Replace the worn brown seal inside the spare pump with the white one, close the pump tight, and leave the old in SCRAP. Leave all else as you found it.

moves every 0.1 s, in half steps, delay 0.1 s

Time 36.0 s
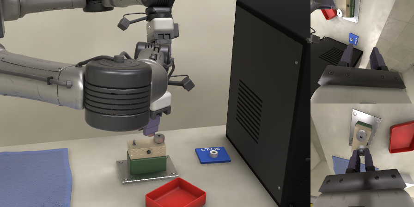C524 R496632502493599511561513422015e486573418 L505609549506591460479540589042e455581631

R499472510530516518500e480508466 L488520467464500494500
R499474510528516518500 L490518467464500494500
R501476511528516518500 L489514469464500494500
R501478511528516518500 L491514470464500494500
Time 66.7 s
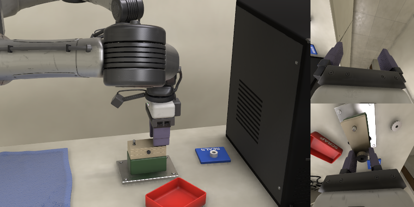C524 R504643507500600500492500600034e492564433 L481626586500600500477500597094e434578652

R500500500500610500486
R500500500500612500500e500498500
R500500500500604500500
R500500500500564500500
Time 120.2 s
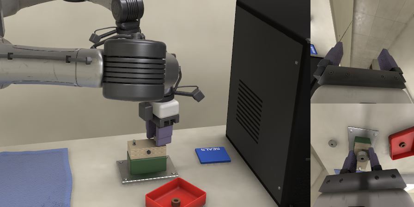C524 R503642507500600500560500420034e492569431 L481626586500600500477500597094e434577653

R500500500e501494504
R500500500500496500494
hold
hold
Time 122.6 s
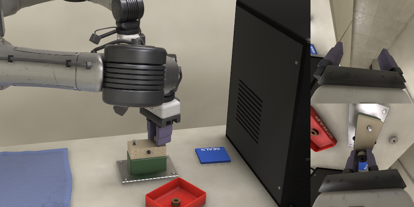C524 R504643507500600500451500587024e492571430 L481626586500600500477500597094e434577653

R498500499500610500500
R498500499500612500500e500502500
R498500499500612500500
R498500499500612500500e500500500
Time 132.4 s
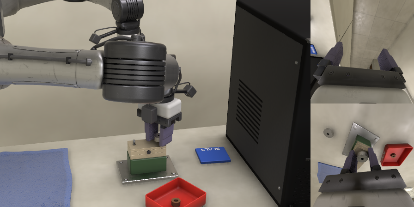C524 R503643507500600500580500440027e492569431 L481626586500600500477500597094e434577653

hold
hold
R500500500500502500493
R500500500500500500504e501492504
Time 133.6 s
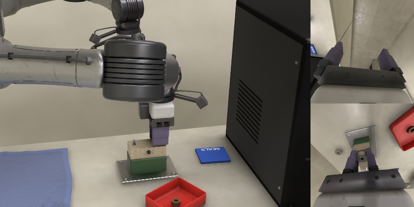C524 R503643507500600500508500400025e492569431 L481626586500600500477500597094e434577653

R501500498500612500500
R501500498500612500500
R501500498500612500500e499502497
R501500498500612500500
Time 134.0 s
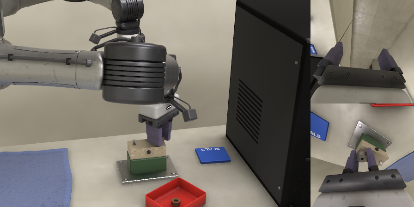C524 R503643507500600500432500427025e492570431 L481626586500600500477500597094e434577653

R501500498500612500500e500496500
R501500498500610500500
R499500497500610500500
R499500497500612500500e499502497
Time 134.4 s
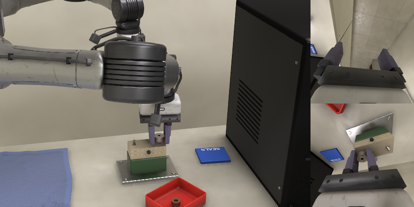C524 R504643507500600500400500501025e492569431 L481626586500600500477500597094e434577653

R499500497500612500500
R499500497500610500500
R499500497499612502500e500500500
R499500497499612502500
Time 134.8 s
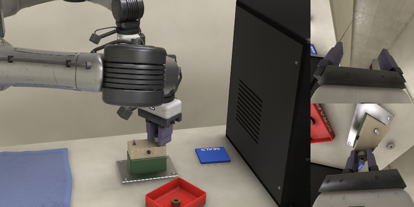C524 R504643507500600501434500575025e492571430 L481626586500600500477500597094e434577653

R499500497500610500500
R498500499500610500500e500500500
R498500499499610502500
R498500499499612502500
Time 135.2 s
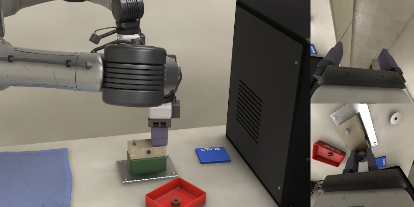C524 R504643507500600500511500599024e492571430 L481626586500600500477500597094e434577653

R498500499500612500500e500500500
R498500499500612500500
R498500499500612500500
R498500499500602500510e499500497
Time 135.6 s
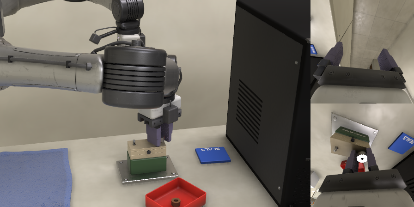C524 R504643507500600500581500558024e492571430 L481626586500600500477500597094e434577653

R498500499500560500500
R498500499500510500500
R498500499500454500500
R500500500500410500500
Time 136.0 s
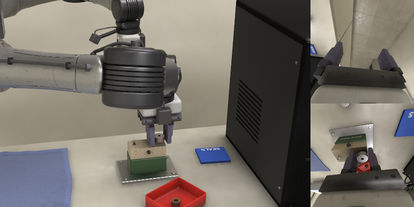C524 R503643507500600500595500531034e492571430 L481626586500600500477500597094e434577653

R502500501500392500500e501496503
R502500501500390500500
R500500500500390500500
R498502499500390500500e501496504
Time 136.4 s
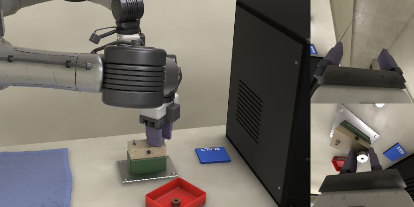C524 R504643507500600500544500590034e492571430 L481626586500600500477500597094e434577653

R500500500500390500500
R502498501500390500500
R500500500500390500500e501496504
R500500500500390500500
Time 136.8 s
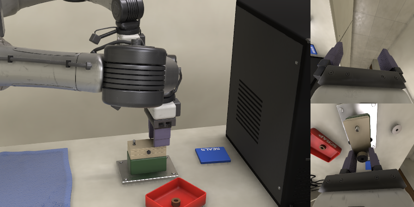C524 R504643507500600500464500593034e492571430 L481626586500600500477500597094e434577653

R500500500500388500500
R500500500500390500500e500498500
R500500500500390500500
R499500502500390500500
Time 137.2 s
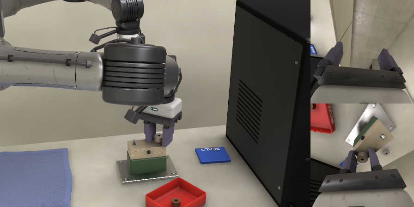C524 R504643507500600500407500537034e492570430 L481626586500600500477500597094e434577653

R500500500500390500500e500496500
R500500500500390500500
R500500500500390500500e500494500
R500500500500388500500
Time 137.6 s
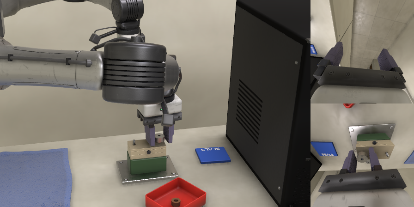C524 R503643507500600500410500456034e492570431 L481626586500600500477500597094e434577653

R500500500500390500500
R500500500500390500500e500496500
R500500500500390500500
R500500500500388500500
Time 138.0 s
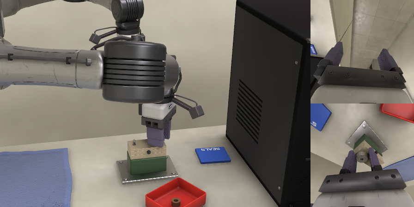C524 R503643507500600500472500404034e492569431 L481626586500600500477500597094e434577653

R500500500500390500500e500498500
R500500500502390501465
R500500500502390501500e499496497
R501500498500398500500
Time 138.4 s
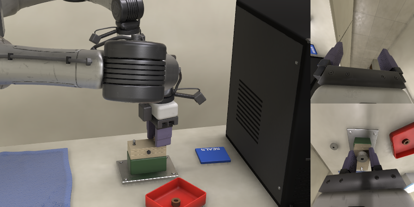C524 R503643507500600500552501415034e492569431 L481626586500600500477500597094e434577653

R500498500500436500500
R500498500500476500500
hold
hold
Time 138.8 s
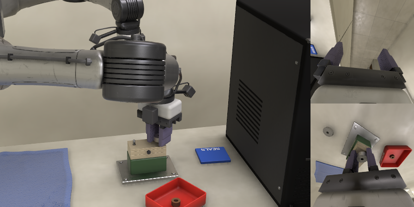C524 R503643507500600500581500441024e492569431 L481626586500600500477500597094e434577653

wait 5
R500496500
hold
hold
R500496500500546500500
R500496500500590500500e501494504
R500496500500606500500
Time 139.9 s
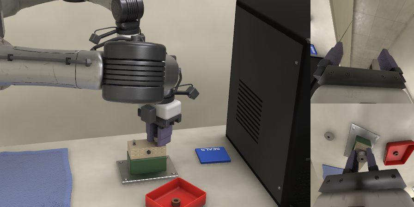C524 R503643507500600500565500424024e492569431 L481626586500600500477500597094e434577653

R500496500500608500500
R500496500500610500500e499500497
R500496500500610500500
R500496500500608500500
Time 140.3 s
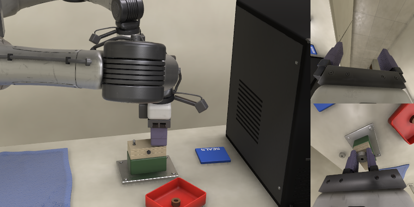C524 R503643507500600501490501401024e492569431 L481626586500600500477500597094e434577653

R501496498500608500500e500498500
R501496498499608502500
R501496498499608502500e501496504
R501496498500608500500
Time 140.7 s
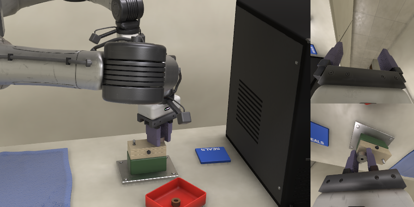C524 R503643507500600501421500439024e492570430 L481626586500600500477500597094e434577653

R501496498500610500500
R499496497499610502500e499498497
R499496497499608502500
R499496497499608502500
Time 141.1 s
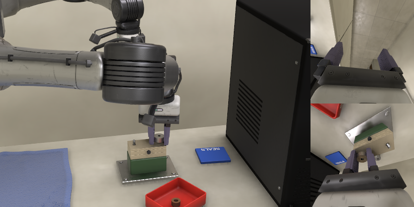C524 R504643507500600501401500516024e492570430 L481626586500600500477500597094e434577653

R499496497499608502500e500498500
R499496497499608502500
R499496497499610502500
R496496499499610502500e500498500
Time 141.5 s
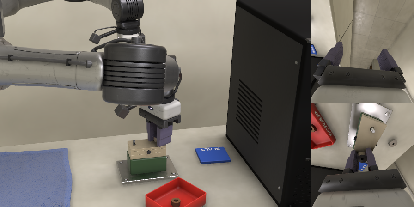C524 R504643507501600500444500583024e492570430 L481626586500600500477500597094e434577653

R496496499499608502500
R498496499500608500500
R500496500500610500500e499498497
R501496498500612500500
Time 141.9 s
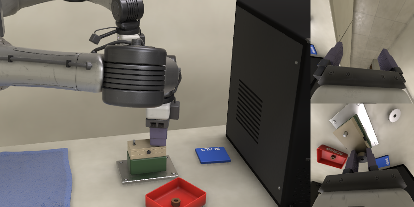C524 R503643507500600500520500598025e492571430 L481626586500600500477500597094e434577653

R501496498500612500500
R501498498500610500500e500500500
R501498498500604500500
R501500498500564500500
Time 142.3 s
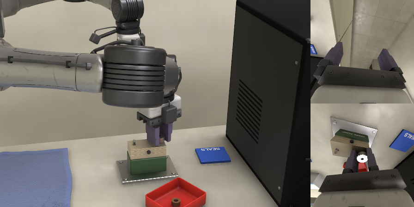C524 R504643507500600500585500552025e492571430 L481626586500600500477500597094e434577653

R498500499500526500500
R498500499
hold
R498500499500504500500
R498500499500518500500
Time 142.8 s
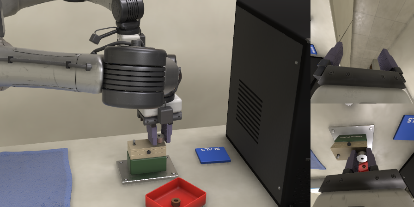C524 R504643507500600500594500535024e492571430 L481626586500600500477500597094e434577653

R498500499500530500500
R499500497500524500500
hold
hold
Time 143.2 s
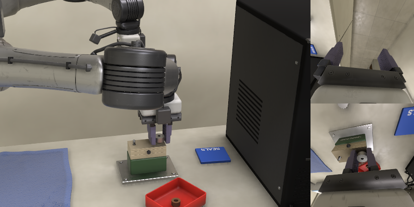C524 R504643507500600500598499522024e492571430 L481626586500600500477500597094e434577653

R498500499499500502512
hold
hold
hold
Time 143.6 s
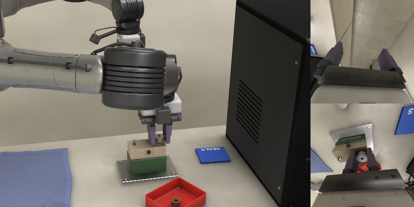C524 R503643507500600500598500521030e492572430 L481626586500600500477500597094e434577653

R500496500
R502480501
R499464502500496500500
R494460513500470500500e501470511
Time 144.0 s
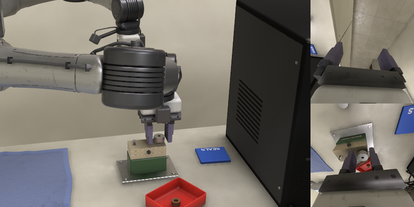C524 R503641507500600500598500521036e492571430 L481626586500600500477500597094e434577653

R487468527500442500500
R478484548500426500500
R472498560500422500500
R473506556500434500500
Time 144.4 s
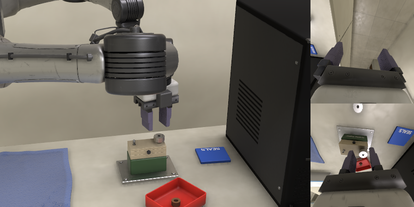C524 R501635512500600500584500555036e493567434 L481626586500600500477500597094e434577653

R477512543500446500500
R477526545500434500500e512514552
R474544555500414500500e514520561
R477562549502404501500e511532556
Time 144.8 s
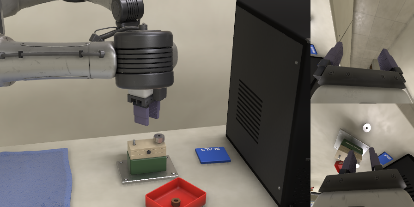C524 R495638524500600500547500588036e496569445 L481626585500600500477500597094e434577653

R485572533502406501500e507538542
R493560515500430500500e504534527
R496538505501456498500
R500518500501478498500
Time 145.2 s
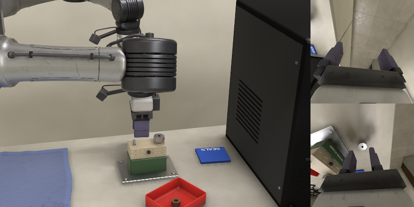C524 R492651531500600500484500599036e498576455 L481626586500600500477500597094e434577653

hold
hold
hold
R502518501
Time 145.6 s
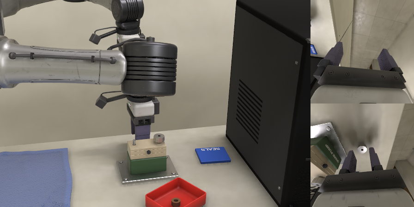C524 R491654531500600500475500597036e498577456 L481626586500600500477500597094e434577653

R500536500
R498542499
R500536500
R502522501
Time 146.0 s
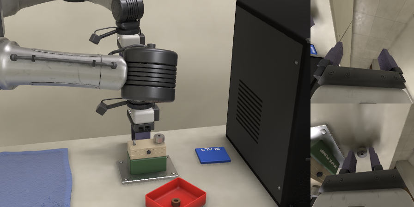C524 R491660531500600500475500597036e498581456 L481626586500600500477500597094e434577653

hold
hold
R501498498500500500483
hold
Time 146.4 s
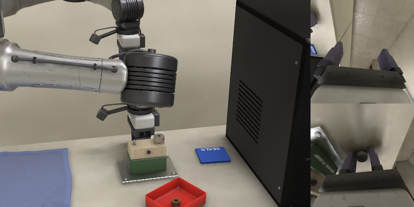C524 R492663531500600500475500597036e498583457 L481626586500600500477500597094e434577653

R500500500
hold
hold
hold
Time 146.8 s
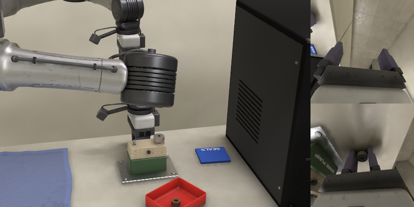C524 R492662531500600500475500597025e498583457 L481626586500600500477500597094e434577653

hold
hold
hold
R500500500500500500490
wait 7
R500502500
hold
hold
R500486500
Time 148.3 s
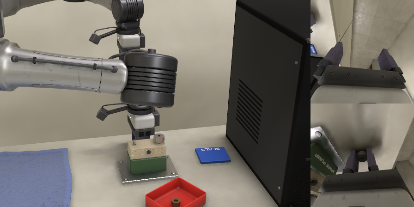C524 R492662531500600500475500597024e498583457 L481626586500600500477500597094e434577653

R500470500
R500450500e501464492 Le502500501
R501438498499494502500e501458490
R501446498500458500500e499460489
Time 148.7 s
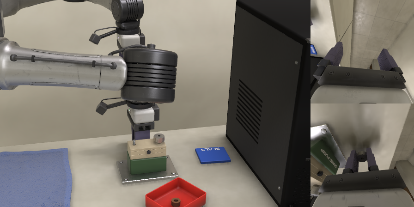C524 R492657531500600500475500597024e498579456 L481626586500600500477500597094e434577653

R501462496500420500500e499474491
R498472493500402500500e498478493
R499474489500398500500e497476489
R501478485500396500500e497482482
